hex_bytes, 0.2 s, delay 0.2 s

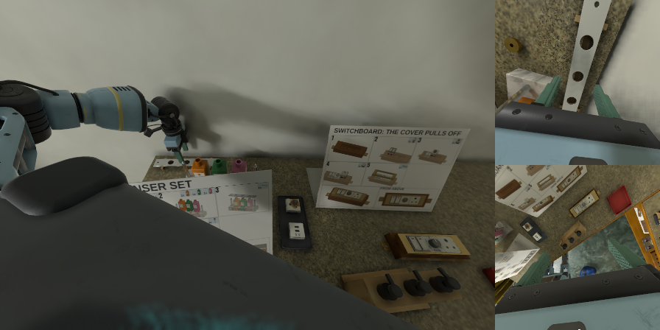R 479 86 104, 0 100 0, 91 0 -42, 110. L -271 513 489, 0 100 -1, -2 1 100, 62. Base. Head 25 50. Camera 584, 0 77 64, 100 0 0

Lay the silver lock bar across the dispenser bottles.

8008008008008008000007F58028738008008006FC800800800800800
